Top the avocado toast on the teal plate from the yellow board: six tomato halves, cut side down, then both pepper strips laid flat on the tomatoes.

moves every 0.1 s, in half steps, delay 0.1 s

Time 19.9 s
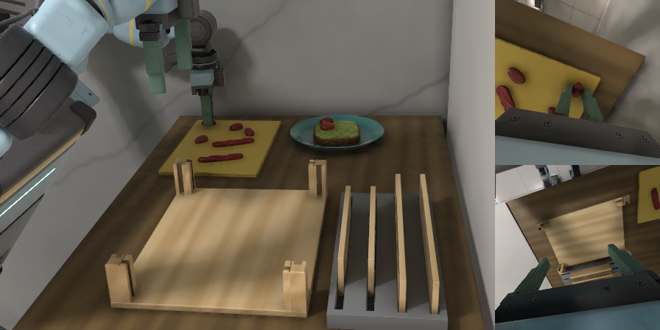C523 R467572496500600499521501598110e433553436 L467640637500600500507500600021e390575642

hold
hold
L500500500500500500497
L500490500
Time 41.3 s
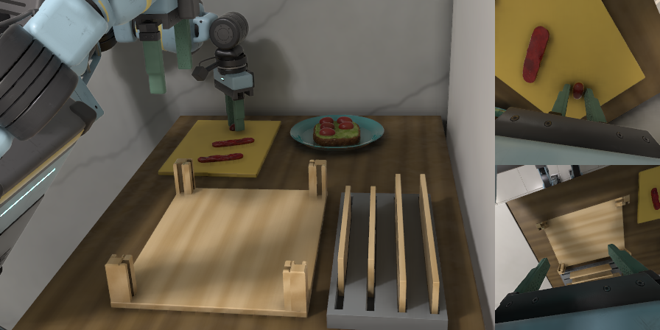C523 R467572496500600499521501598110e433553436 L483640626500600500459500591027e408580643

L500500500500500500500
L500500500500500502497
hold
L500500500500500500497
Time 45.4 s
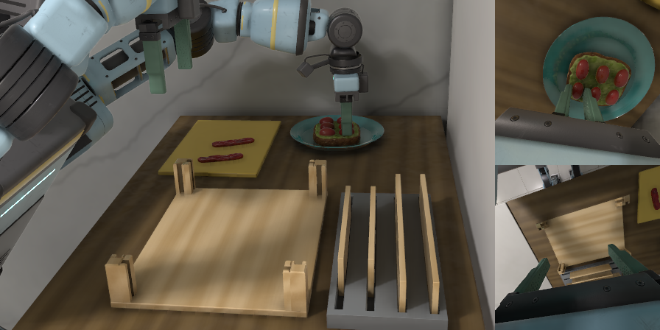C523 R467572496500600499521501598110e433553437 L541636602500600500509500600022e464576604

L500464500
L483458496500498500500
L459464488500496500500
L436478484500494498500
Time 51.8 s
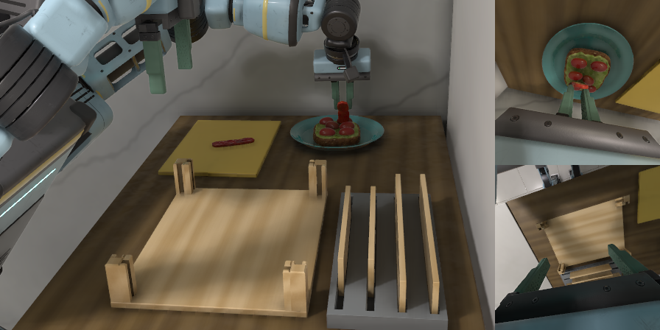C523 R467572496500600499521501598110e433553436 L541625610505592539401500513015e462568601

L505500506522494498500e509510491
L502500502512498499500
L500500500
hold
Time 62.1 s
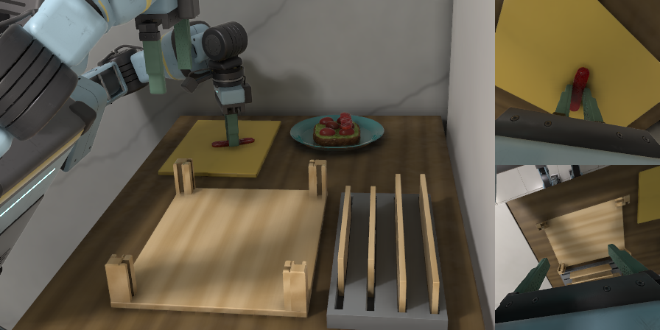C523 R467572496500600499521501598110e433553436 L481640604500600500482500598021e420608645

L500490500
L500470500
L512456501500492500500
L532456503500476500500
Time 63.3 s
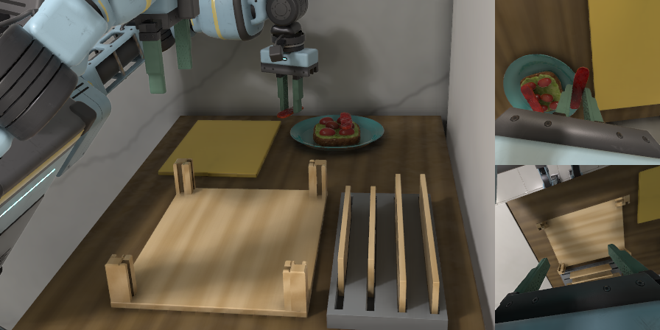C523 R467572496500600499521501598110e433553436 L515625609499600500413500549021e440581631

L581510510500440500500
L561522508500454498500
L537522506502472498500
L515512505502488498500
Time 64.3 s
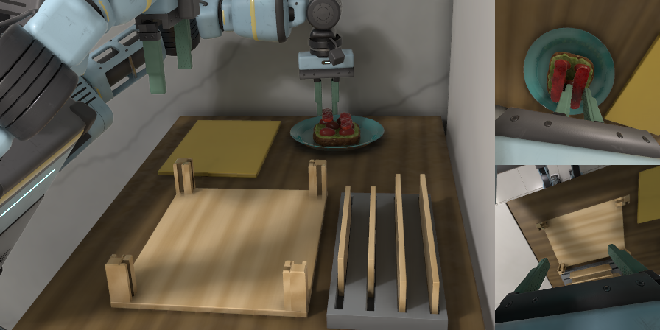C523 R467572496500600499521501598110e433553436 L532629611500600500400500507021e455578617

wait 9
L500502500
L500514500
L500524502
L500524502
L500516500
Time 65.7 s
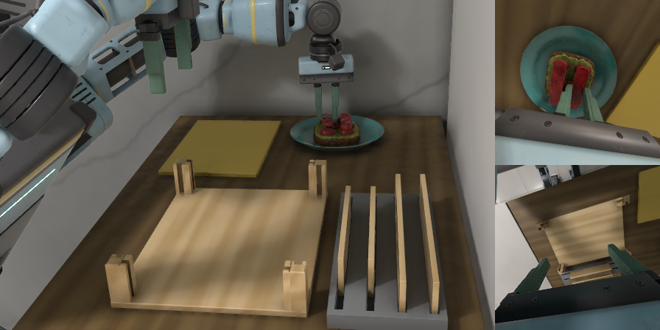C523 R467572496500600499521501598110e433553436 L532632611500600500400500507021e455579617

hold
hold
hold
L500500500500500500507
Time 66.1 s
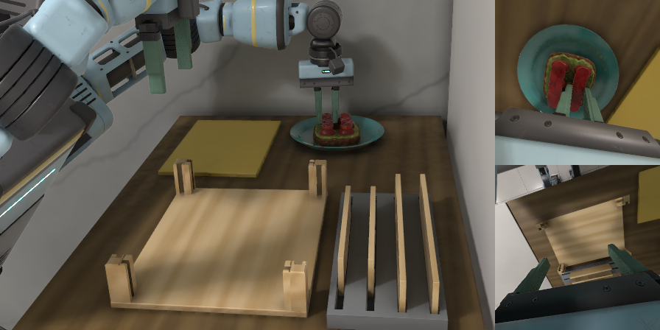C523 R467572496500600499521501598110e433553436 L532634611500600500400500507021e455579618

hold
hold
hold
L500488500
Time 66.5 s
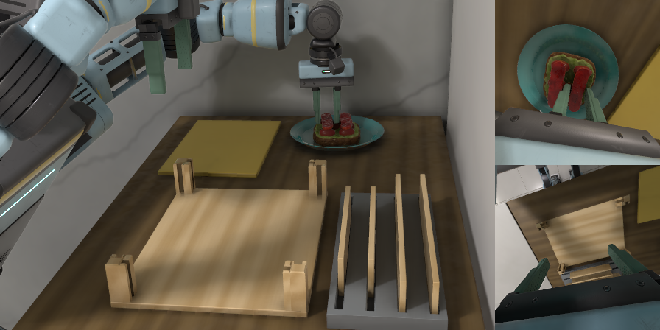C523 R467572496500600499521501598110e433553436 L532634611500600500400500507028e455579618

L500468500
L500466498
L500482498
hold
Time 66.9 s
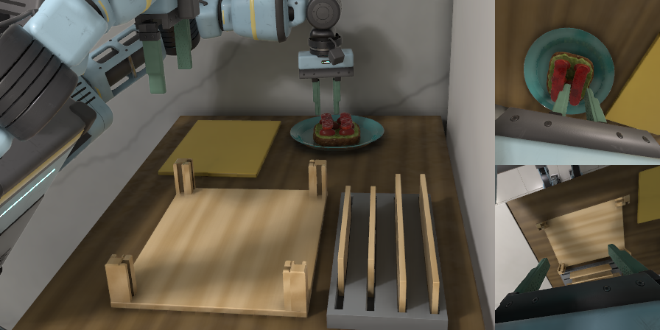C523 R466572496500600499521501598110e433553436 L532628611500600500400500507028e455577617

hold
hold
L501476492500500500540
L502450484500500500540
L505422473500500500540
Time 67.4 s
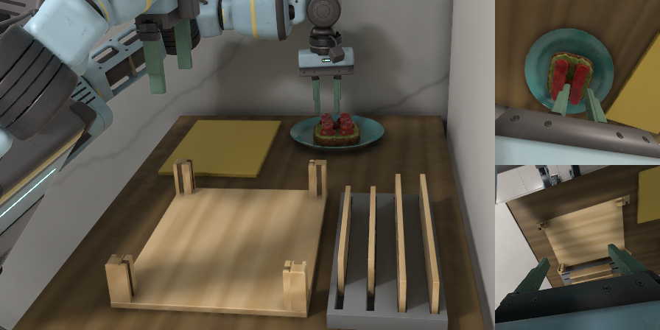C523 R467572496500600499521501598110e433553436 L532626610500600500400500507036e456577616

L505410469500500500540
L503424472500500500540
L502450482500500500531
L501478494
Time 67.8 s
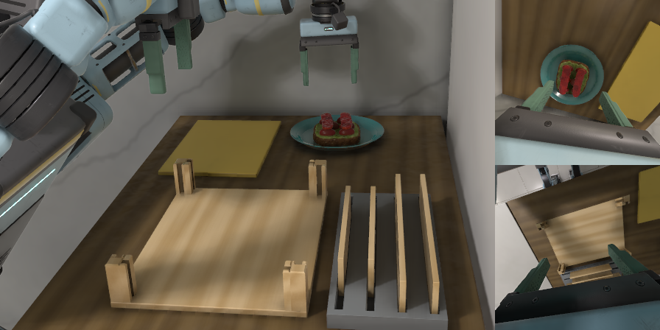C523 R467572496500600499521501598110e433553436 L533609604500600500400500507094e458570608

L500494498
L500500500
hold
hold
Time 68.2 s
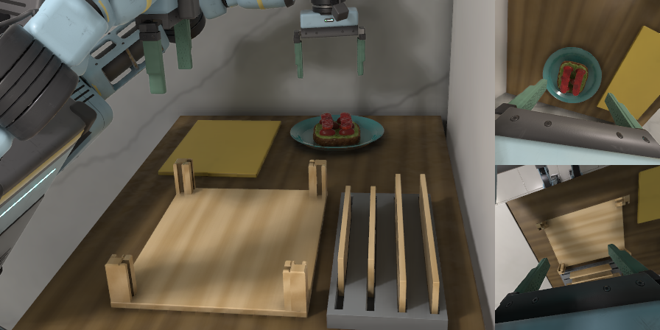C523 R467572496500600499521501598110e433553436 L533606603500600500400500507110e458569607

hold
hold
hold
hold
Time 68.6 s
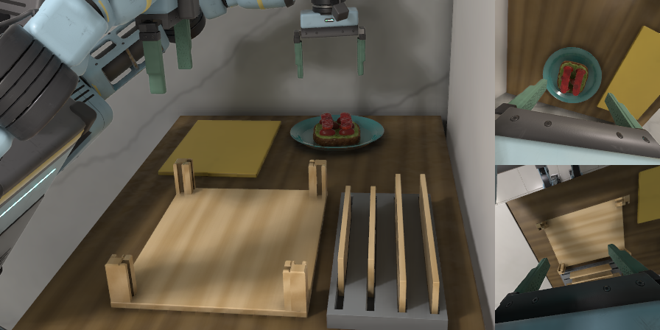C523 R467572496500600499521501598110e433553436 L533606603500600500400500507110e458569606

hold
hold
hold
hold
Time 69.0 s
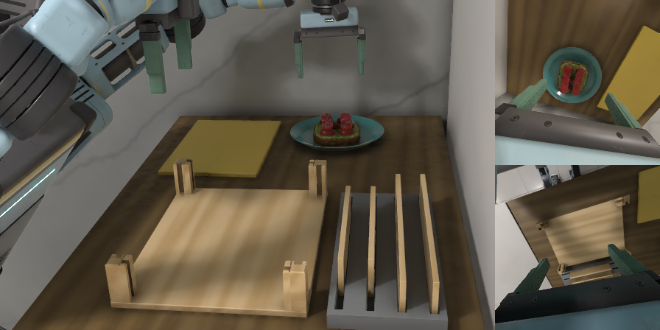C523 R467572496500600499521501598110e433553436 L533606603500600500400500507110e458569606

done
